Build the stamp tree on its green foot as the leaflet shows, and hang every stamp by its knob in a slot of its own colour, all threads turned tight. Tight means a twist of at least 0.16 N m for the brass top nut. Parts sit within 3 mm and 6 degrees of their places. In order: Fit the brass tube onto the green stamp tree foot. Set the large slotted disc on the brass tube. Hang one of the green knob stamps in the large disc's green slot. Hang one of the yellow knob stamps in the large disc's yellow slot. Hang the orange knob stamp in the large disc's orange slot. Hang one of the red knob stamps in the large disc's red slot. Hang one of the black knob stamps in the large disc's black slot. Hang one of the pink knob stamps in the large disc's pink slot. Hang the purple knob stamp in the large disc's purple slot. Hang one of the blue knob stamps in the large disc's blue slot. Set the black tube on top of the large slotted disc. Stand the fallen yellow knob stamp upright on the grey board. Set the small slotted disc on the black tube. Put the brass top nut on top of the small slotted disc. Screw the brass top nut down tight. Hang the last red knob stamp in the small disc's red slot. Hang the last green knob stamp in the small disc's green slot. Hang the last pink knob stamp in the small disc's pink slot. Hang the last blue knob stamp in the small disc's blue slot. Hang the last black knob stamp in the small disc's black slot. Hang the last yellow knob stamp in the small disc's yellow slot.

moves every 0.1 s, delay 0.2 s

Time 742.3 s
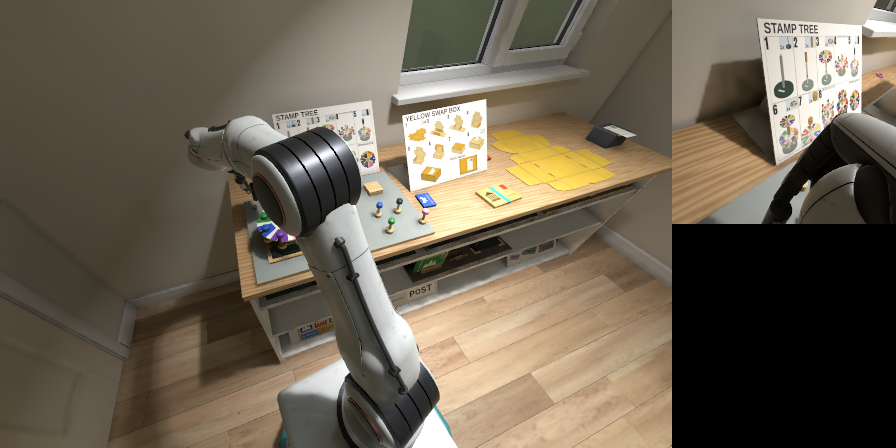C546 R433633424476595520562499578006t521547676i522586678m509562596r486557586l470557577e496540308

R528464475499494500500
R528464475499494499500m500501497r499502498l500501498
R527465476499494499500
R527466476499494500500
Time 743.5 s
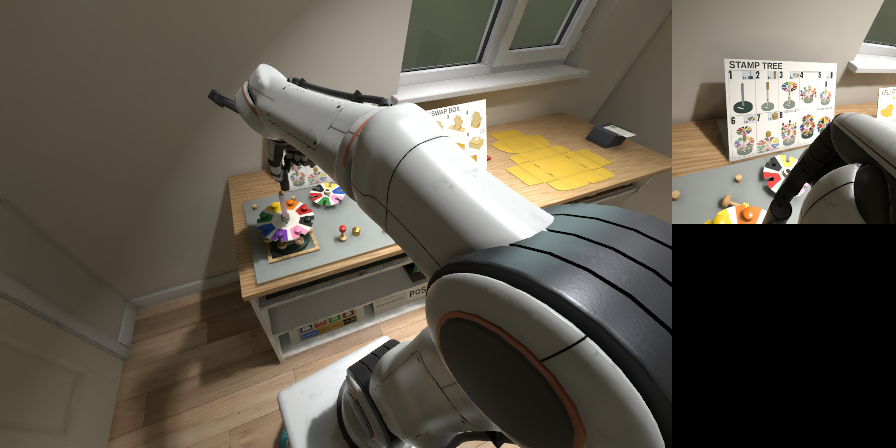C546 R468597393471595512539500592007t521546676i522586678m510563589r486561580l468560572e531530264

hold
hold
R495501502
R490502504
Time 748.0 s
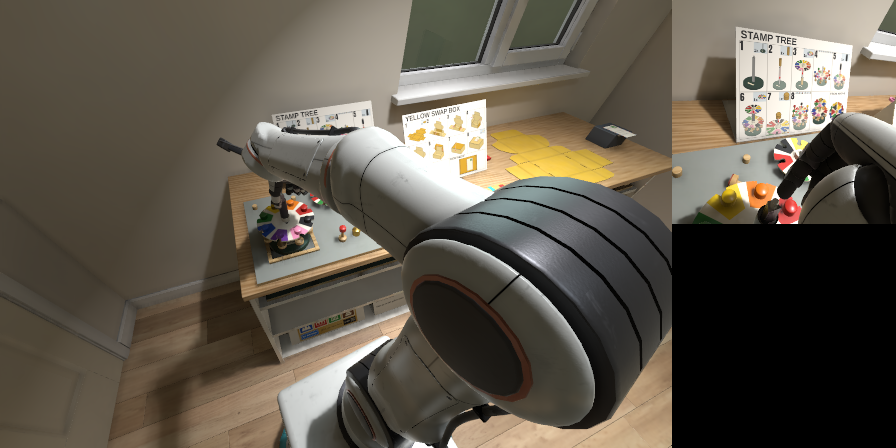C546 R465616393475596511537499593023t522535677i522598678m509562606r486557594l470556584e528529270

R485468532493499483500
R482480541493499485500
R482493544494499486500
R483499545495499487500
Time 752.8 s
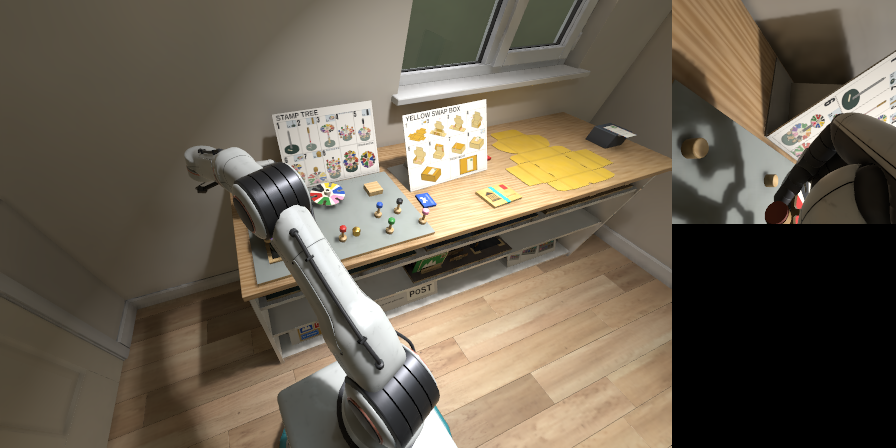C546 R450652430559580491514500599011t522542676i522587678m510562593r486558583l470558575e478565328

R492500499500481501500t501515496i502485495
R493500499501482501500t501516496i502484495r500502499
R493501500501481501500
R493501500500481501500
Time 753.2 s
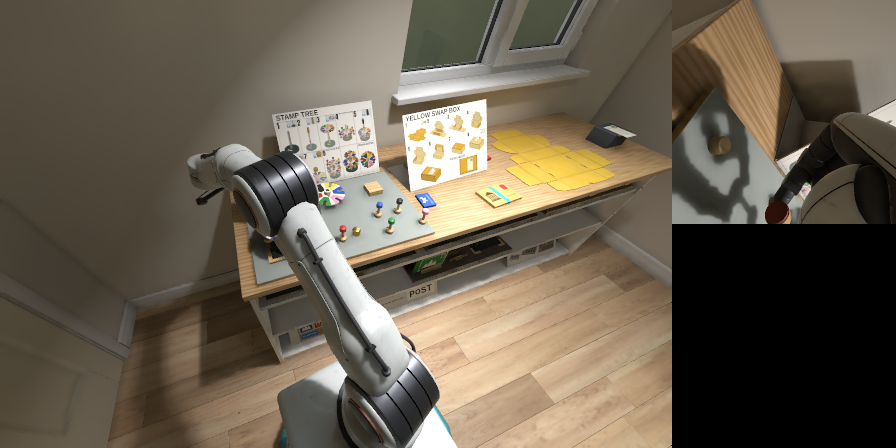C546 R446653431559580510482501598011t522543676i522586678m509564589r486560580l469559572e481557323

R494502500500482502500
R495503501500483502500
R496505501500485501500
R496509500500487501500
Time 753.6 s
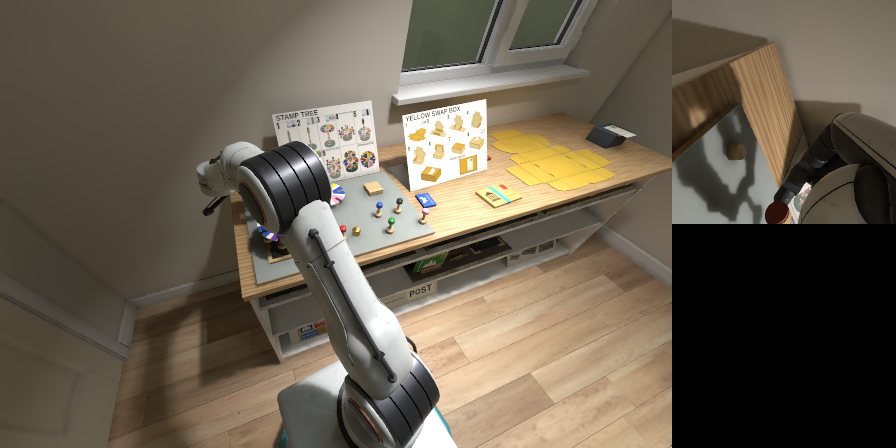C546 R442654432554580526456501590011t522543676i522586678m509564589r486561580l469559572e486551319

R497513500500489501500
R499513500500493501500
R500512500500496501500t501512497i502488497
R501507499t500504499i500496499
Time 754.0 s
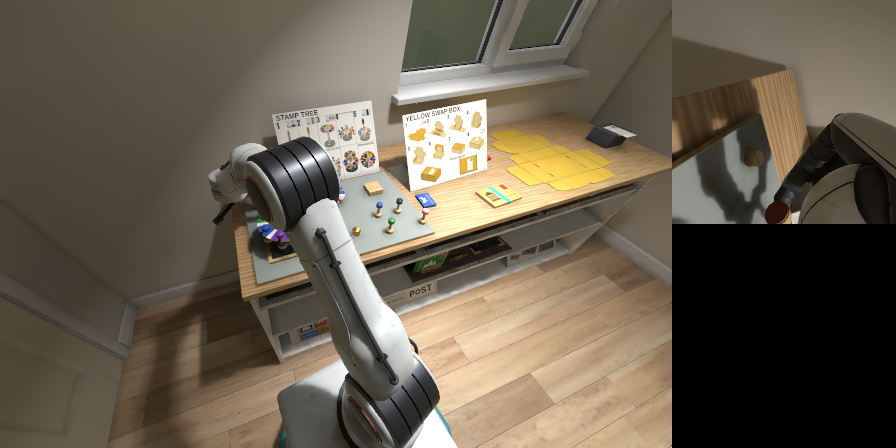C546 R439659432548580535440501580011t522543676i522586678m509564589r486561580l469559572e489549318

R501502500t500499500i500501500
R501499500t500499500
Rt500498500i500502500
Rt500498500
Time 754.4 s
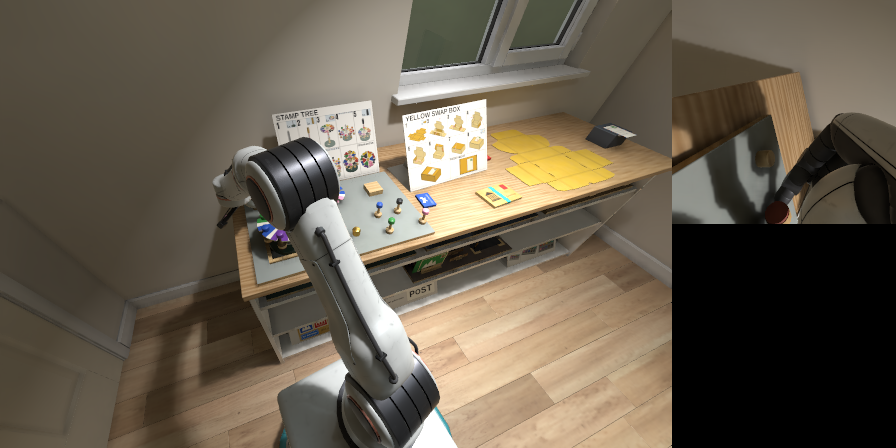C546 R439661433547581536438500579013t521542676i522588678m509564589r486561580l469559572e489550319

Rt500494500i499507500m500499502r500499502l500499502
Rt500493500i499509500m500501505r500496504
Rt500496500m500500507r500498508l501497507
Rm500496508r500499506l501498505
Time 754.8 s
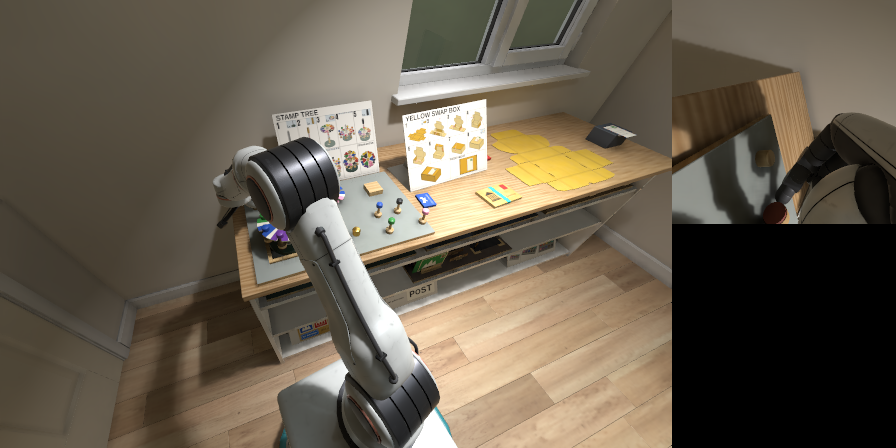C546 R439661433546581536438500579019t521538676i522593678m509563591r486560581l469559573e489550319

Rm500498509r500500504l501497505
R501496499r500500503l501498504
R501491499m500502505r500500503
R501484500t500501500i500497499m500500504r500500505l500501504
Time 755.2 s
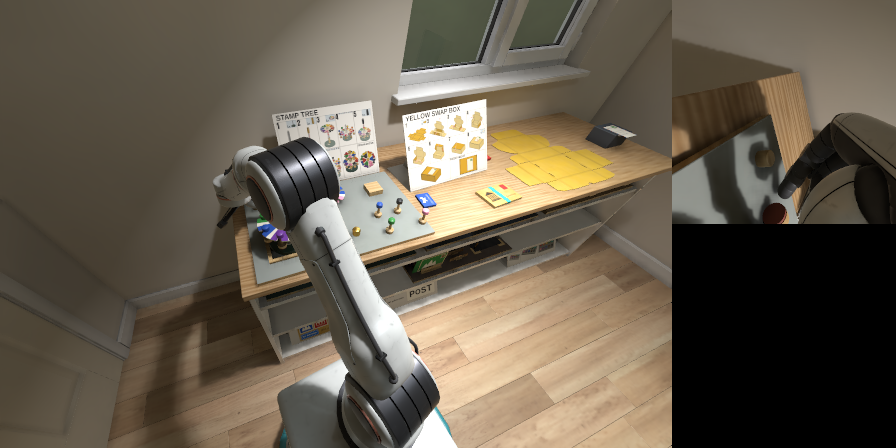C546 R439661433546581536438500579024t521535676i521599678m509561601r486557588l469555580e489550319

R502477501498500502500t501505499i501493498m500500501r500500502l500502501
R505476502496500504500t500501500i500498500m500500501r500500503l500501502
R508482504494500508500t500503500i500496500m500500499r499500500l501500500
R510489507492500511500t500506499i500494499m500500496r500500496l501501497
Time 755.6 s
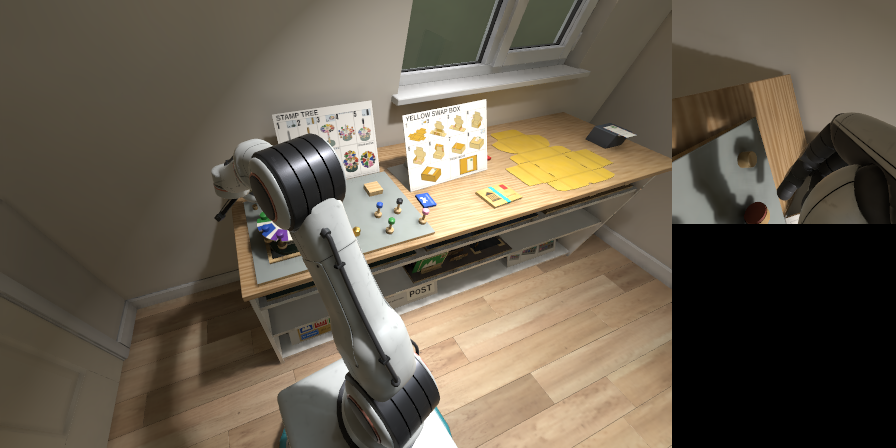C546 R440654433545582535438501579019t522537676i522595677m509562604r486557592l469556583e491547317

R512491508491500512500t500499500i500501500m500500501r500500501l500500501
R512493508491501512500l500500502
R511494507491501512500r500500503l500500502
R511494507491500512500t500498501l501500501
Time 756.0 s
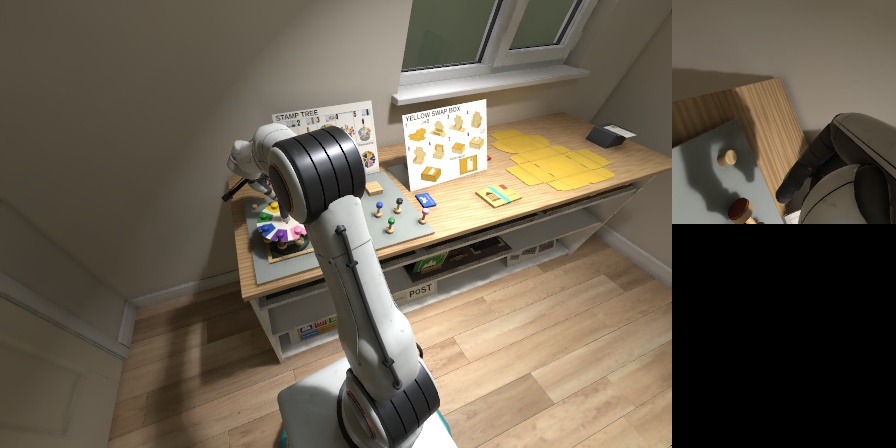C546 R443650435532592524438501579016t522540676i522593677m509561603r486557592l470556583e497545317

R512494508491500513500
R513495509490500514500
R513495509489500514500
R513495509489500515500
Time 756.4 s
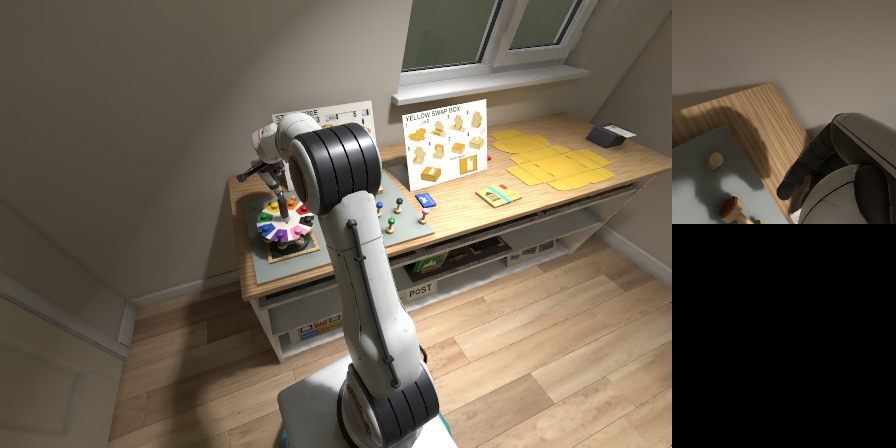C546 R446648438515598511439501579021t521536677i522596678m509562605r486557594l470556585e502545320

R513496508489500515500
R513495509488500515500
R513496509488500515500
R513497508489501515500
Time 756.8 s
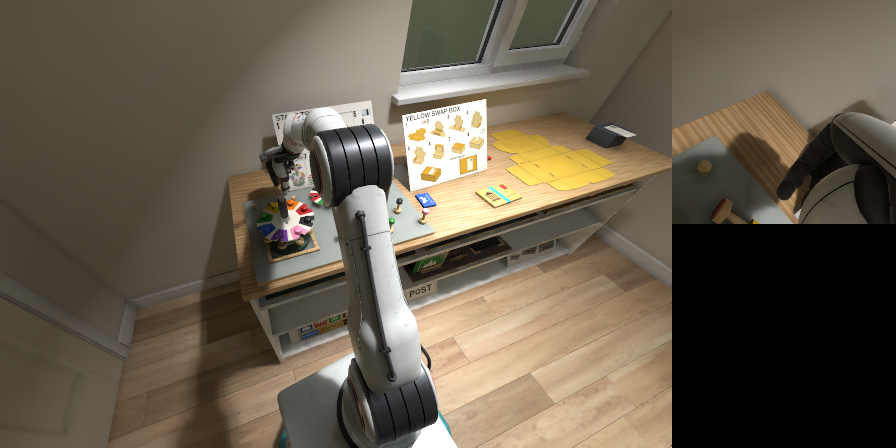C546 R450646441494600494438501579021t521536677i522596678m509562605r486557594l470556585e508548327

R513497508489501515500
R513496508489500515500
R513497508489500514500
R511498507490500513500
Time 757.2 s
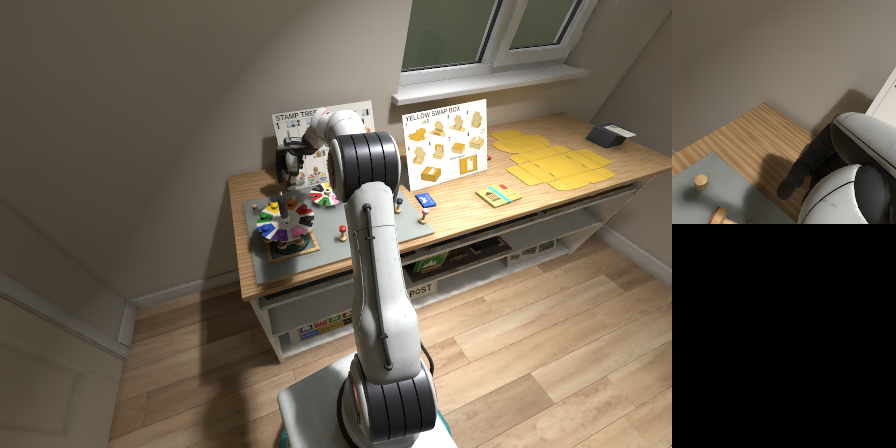C546 R454644444473594478438501579021t521536677i522596678m509562605r486557594l470556585e513555336

R509498505492500511500
R507499504494500507500
R504499502497501504500
hold
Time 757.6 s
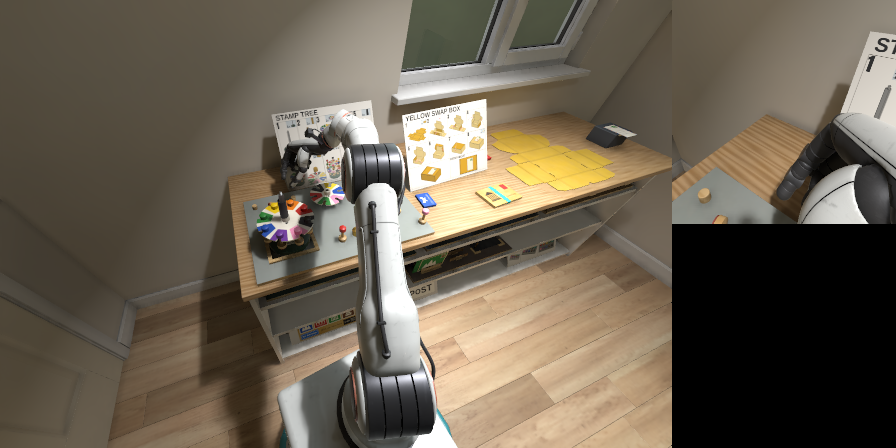C546 R458643447457584466438500579021t521536677i522596678m509562605r486557594l470556585e518564345

hold
R500499499500500500500
hold
hold
R497502496
